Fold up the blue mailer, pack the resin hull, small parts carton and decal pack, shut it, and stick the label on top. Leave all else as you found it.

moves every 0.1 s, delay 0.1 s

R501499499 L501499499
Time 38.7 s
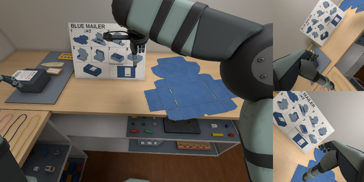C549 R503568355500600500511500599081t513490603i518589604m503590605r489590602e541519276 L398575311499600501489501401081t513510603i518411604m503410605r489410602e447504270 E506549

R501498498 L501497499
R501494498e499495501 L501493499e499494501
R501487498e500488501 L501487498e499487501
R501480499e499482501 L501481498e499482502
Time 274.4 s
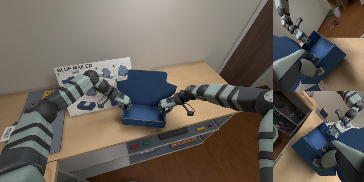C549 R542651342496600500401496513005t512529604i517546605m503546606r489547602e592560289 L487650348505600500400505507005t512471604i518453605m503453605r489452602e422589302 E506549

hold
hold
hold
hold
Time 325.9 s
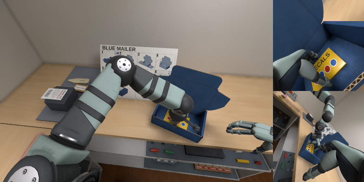C547 R592604288481597518430474566081t512490603i518589604m503589606r489590602e619545197 L555639332500600500453500412081t512507604i518417605m503410605r489417603e489554319 E528547

Lm500498499r500494499
Lm500501501
Li499499500m500502502r501498499
L498499499
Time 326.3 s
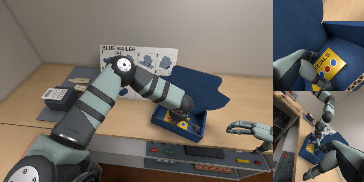C547 R592604288481597518430474566081t512490603i518589604m503589606r489590602e619545197 L556640332500600500453500412081t513512602i518409603m503407603r489409602e489554319 E528547

hold
Lm500501500
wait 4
L499500500
hold
hold
L498499500
L498489499
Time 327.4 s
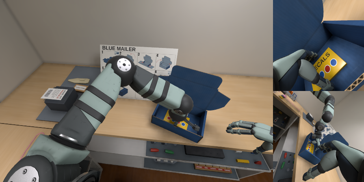C547 R592604288481597518430474566081t512490603i518589604m503589606r489590602e619545197 L555640332500600500453500412081t513512602i518409604m503409604r490408601e489554319 E528547

L499472499
L499459499
L498456499
L498456499
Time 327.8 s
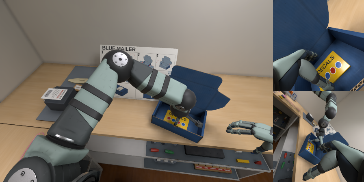C547 R592604288481597518430474566081t512490603i518589604m503589606r489590602e619545197 L555630331500600500453501412081t513512602i518409604m503409604r490408601e487547318 E528547

L499455499e491478493
L499466499e493486495
L498483500
hold
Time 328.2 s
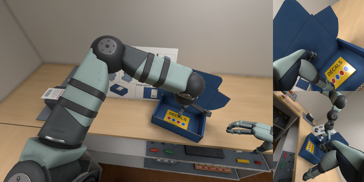C547 R592604288481597518430474566081t512490603i518589604m503589606r489590602e619545197 L555612331500600501453501412081t513512602i518409604m503409604r490408601e483538315 E528547

hold
hold
L478496507t500504498i500496498m500496498r500497498
L457492515t500507496i500491495m500493496r500493496
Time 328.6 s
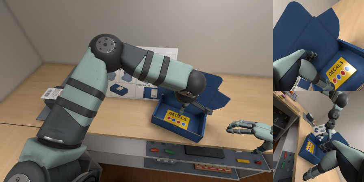C547 R592604288481597518430474566081t512490603i518589604m503589606r489590602e619545197 L555611331500600500453500412081t513512602i518409604m503409604r490408601e483537315 E528547

L445490520t502510494i500488493m500490494r500492495
L445491520t501509495i500492494m500492495r500492495
L447491519499500500500t498505497e444504507
L449491519t499502498r500497498
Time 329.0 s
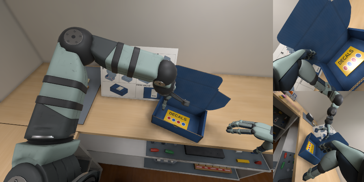C547 R592604288481597518430474566081t512490603i518589604m503589606r489590602e619545197 L536608339500600501453501412081t514521597i518399598m503400599r490400596e463535319 E528547

L448492519
L447492518500499500500
L446492515500498500500
L446493513500497500500
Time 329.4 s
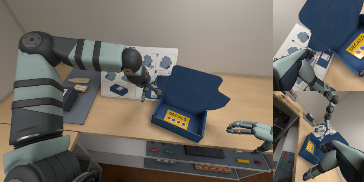C547 R593604288481597518430474566081t512490603i518589604m503589606r489590602e619545197 L514605348500600500453500412081t513523596i518398596m503398598r490397594e438538319 E528547

L446494511500495500500e454518487
L446495509500494500500e459520485
L445495508500492501500e461514480
L445496507500491501500e464510476
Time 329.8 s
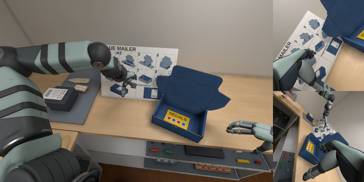C547 R593604288481597518430474566081t512490603i518589604m503589606r489590602e619545197 L491602353501600500459501409081t512523596i518398596m503398598r490397594e418545312 E528547

L446497507500489500500e469514478
L446498508500486500500
L446499511500483501500
L446500514500479501500
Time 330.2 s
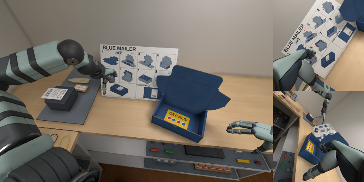C547 R593604288481597518430474566081t512490603i518589604m503589606r489590602e619545197 L468601357501600500475500403081t512523596i518398596m503398598r490397594e404552303 E528547

L448501516500475501500e493500491
L449502518500472501500e497486491
L449501520500470501500e502481495
L449502521500468501500e506482500
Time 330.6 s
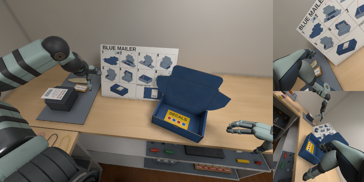C547 R593604288481597518430474566081t512490603i518589604m503589606r489590602e619545197 L446602364500600500509500400081t512523596i518398596m503398598r490397594e399554298 E528547

L452505521500467501500e513477505
L456508521500467501500e522470510
L464510521500468501500e533466516
L471513522501468502500e543470524
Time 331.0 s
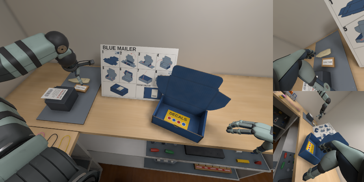C547 R593604288481597518430474566081t512490603i518589604m503589606r489590602e619545197 L425604373501600499554499416081t512523596i518398596m503398598r490397594e404545300 E528547

L478517522501468502500e550485533
L483521523501467501500e555501539
L487524523500467501500e558517540
L489522521500471501500e558527537
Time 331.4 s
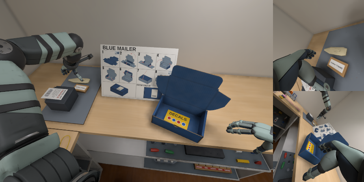C547 R593604288481597518430474566081t512490603i518589604m503589606r489590602e619545197 L415611383500600500587500450081t512523596i518398596m503398598r490397594e424538313 E528547

L494514513501482501500
hold
hold
hold
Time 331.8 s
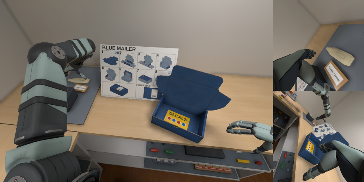C547 R593604288481597518430474566081t512490603i518589604m503589606r489590602e619545196 L413618389499600499597500476081t512523596i518398596m503398598r490397594e439546322 E528547

hold
hold
L501500500
L501500499
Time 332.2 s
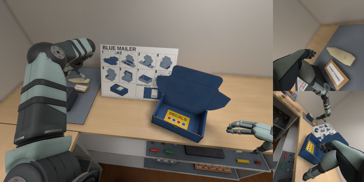C547 R593604288481597518430474566081t512490603i518589604m503589606r489590602e619545197 L413618389499600500597501476081t512523596i518398596m503398598r490397594e439546322 E528547

L501499498
hold
hold
hold
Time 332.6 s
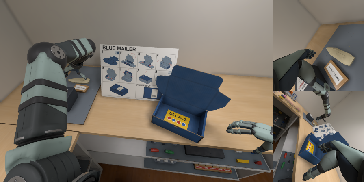C547 R593604288481597518430474566081t512490603i518589604m503589606r489590602e619545197 L413618389499600500597501476081t512523596i518398596m503398598r490397594e439546322 E528547

L500514497
L500529495500499500500
L499535494
L500533496
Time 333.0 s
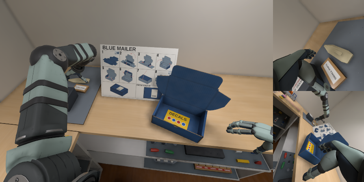C547 R593604288481597518430474566081t512490603i518589604m503589606r489590602e619545197 L413626388499600500597501477081t512523596i518398596m503398598r490397594e439548323 E528547

L500530497
L500526498
L499520498
L500513499
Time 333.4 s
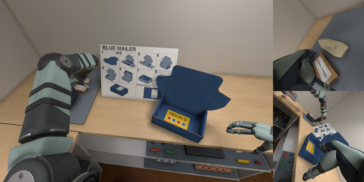C547 R593604288481597518430474566081t512490603i518589604m503589606r489590602e619545197 L413639388499600500597500477081t512523596i518398596m503398598r490397594e439555325 E528547

L500506499
hold
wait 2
L499499499t500497503i500502502m500504503r500504502
Lt500495503i500504503m500505503r500505503
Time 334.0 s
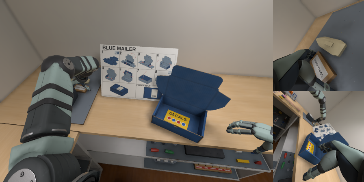C547 R593604288481597518430474566081t512490603i518589604m503589606r489590602e619545197 L413641388499600500597501477081t512523596i518398596m503397597r490397594e440558326 E528547

L500498499i500505503m500506503r500505503
L500498499i500506504m500507504r500504503
L500498499i500505503r500504503
L500498498t500499501i500505503m501506503r500504503
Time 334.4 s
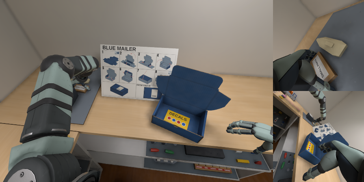C547 R593604288481597518430474566081t512490603i518589604m503589606r489590602e619545197 L413640388499600500597501477081t512519598i518403600m503400600r490403598e440557326 E528547

Lt500499501i500506503m501507503r500505503
Lt500498501i500505503m500507503r500505503
Lt500497501i500505502m500507503r500506502
Lt500496502i500505502m500507503r500506501
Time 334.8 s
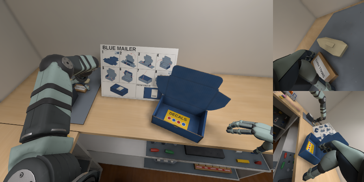C547 R593604288481597518430474566081t512490603i518589604m503589606r489590602e619545197 L413640388499600500597501477081t512517600i518408603m504403602r490408601e439557326 E528547

L501500499500500499500t500497502i500501500m500508502r500505500
Lt500502499m500508502r500504500
Li500499500m500508502r500502500
L500500499r500499500
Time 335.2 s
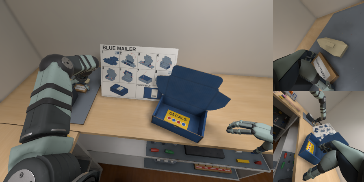C547 R593604288481597518430474566081t512490603i518589604m503589606r489590602e619545197 L413639388499600500597501477081t512516601i517410604m503405603r490414602e439557326 E528547

Li500499500r500499500
hold
Lm500507501
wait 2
Lm500505502
hold
L501500499
Lm500506501
L500499499m500507501
